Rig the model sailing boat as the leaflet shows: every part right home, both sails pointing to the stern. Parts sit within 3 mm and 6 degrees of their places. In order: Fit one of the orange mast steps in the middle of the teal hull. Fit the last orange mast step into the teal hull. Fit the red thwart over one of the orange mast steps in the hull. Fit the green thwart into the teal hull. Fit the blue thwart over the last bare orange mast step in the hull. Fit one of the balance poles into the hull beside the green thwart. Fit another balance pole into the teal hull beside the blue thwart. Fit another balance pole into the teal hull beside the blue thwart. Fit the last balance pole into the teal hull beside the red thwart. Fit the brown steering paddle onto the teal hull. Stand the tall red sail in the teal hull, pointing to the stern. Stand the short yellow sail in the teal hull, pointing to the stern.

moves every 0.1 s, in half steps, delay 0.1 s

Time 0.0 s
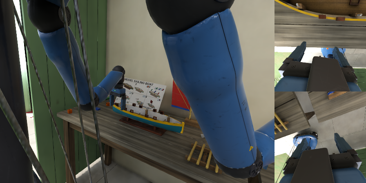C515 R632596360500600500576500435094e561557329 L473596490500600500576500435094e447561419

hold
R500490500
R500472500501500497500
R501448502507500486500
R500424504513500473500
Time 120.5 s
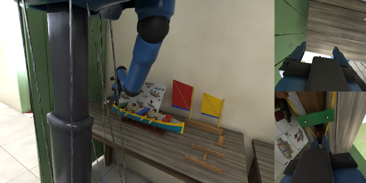C515 R466600539485598509447500415015e497553457 L388593545506597523586507449094e416572468

R500512500
R500514500
R500514500
R500512500
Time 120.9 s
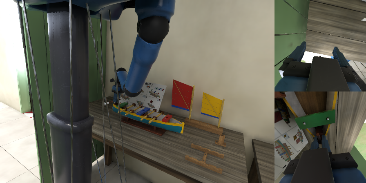C515 R466603539485598509447500415015e497553457 L388593545506597523586507449094e416572468

hold
hold
R500500500500500500519 L493500488
R500498500 L485500474501500502500
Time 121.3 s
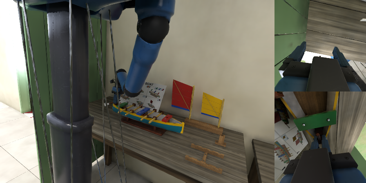C515 R466605539485598509447500415015e497553457 L388593545506597523586507449094e416572468

R503486497 L472498453503500503500
R505468496 L461498438
R508448494 L456500432503498503500
R510434494 L459500433503498503500
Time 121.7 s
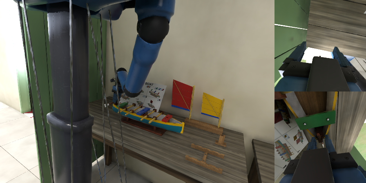C515 R466602538485598509447500415034e497554457 L382593536504597524586509450094e418572462

R508442494 L470500448
R505460496 L480500467501500502500
R502480499 L489500485
hold
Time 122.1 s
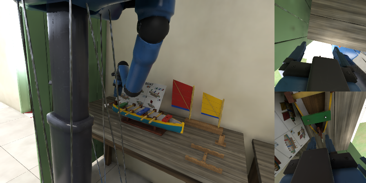C515 R468590537485598509447500415034e497553457 L375593524503596527586511451094e422572457

hold
hold
B500499500
B502493500
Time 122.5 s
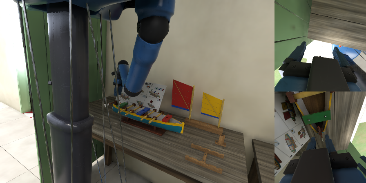C515 R468589537485598509447500415034e497553458 L375593524503596526586511450094e422572457

R502500499 B504481500
B507468500
B510457500
B512449499
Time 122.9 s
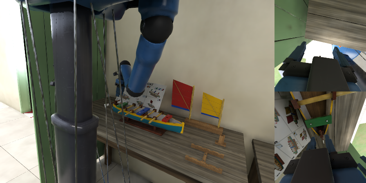C515 R474589535486599509447500415034e505553455 L380594522504596526586510450094e430572455

B513443499
B513441500
B513442500
B512447499
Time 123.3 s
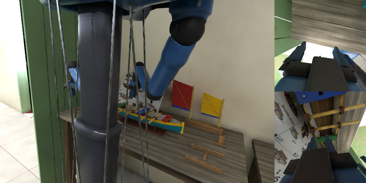C515 R500589527485598509447500415034e529553447 L406592514503596526586511450094e454572447

B510454500
B508464500
L494502500500500500500 B506475500
B503489500
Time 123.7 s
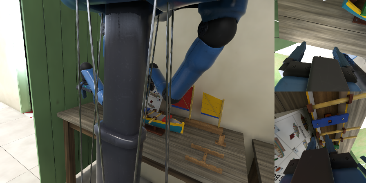C515 R520589520484598509447500415034e549553440 L427592507502596527586512450094e474572440

L493504503
hold
hold
hold
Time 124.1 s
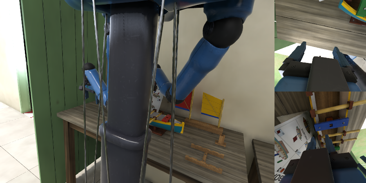C515 R522589519485598509447500415034e551553439 L429593506502596526586511450094e476572439

hold
hold
hold
hold
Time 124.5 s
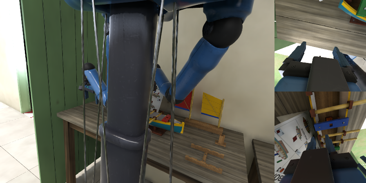C515 R523589519485598509447500415034e551553439 L429592506502596527586512450094e476572439

hold
R512492502501500502506
R531482502502500506500
R554470504506500510500
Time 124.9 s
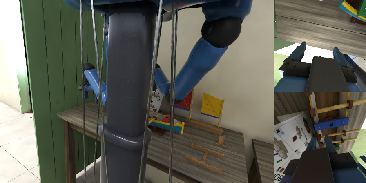C515 R523588519484598509447500415034e552553439 L428593506503596526586511450094e476572439

R570460508508500514500
R580454510509500516500
R586450510509500516500
R587448511511500515500
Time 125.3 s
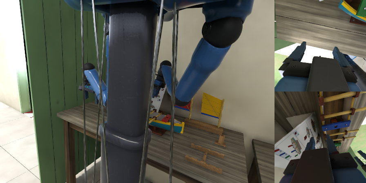C515 R538580521475596515447499415040e560555438 L429593506502596527586511450094e476572439

R589446511511500517500
R589446511510500518500
R588448509510498518500
R589448511511500517500
